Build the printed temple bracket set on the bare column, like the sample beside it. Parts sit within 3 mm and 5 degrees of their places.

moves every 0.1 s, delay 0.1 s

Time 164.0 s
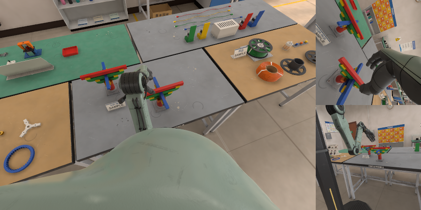C560 R488642357544587521462497593069t519512649i530600650m508600650r487549580e493660271 E510560

R500499500
hold
hold
hold
hold
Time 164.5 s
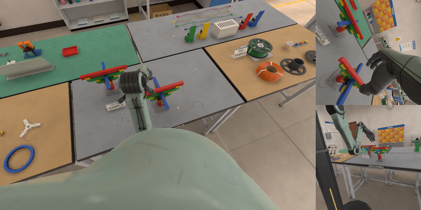C560 R488641357544587520462497593070t519512649i530600650m508600650r487549580e492660272 E510560

hold
hold
hold
hold
hold
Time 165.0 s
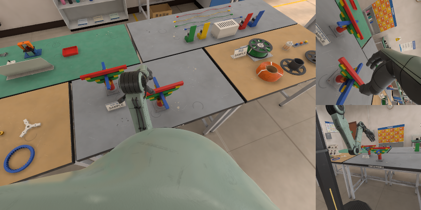C560 R488641357544587520462497593070t519512649i530600650m508600650r487549580e492660272 E510560

done
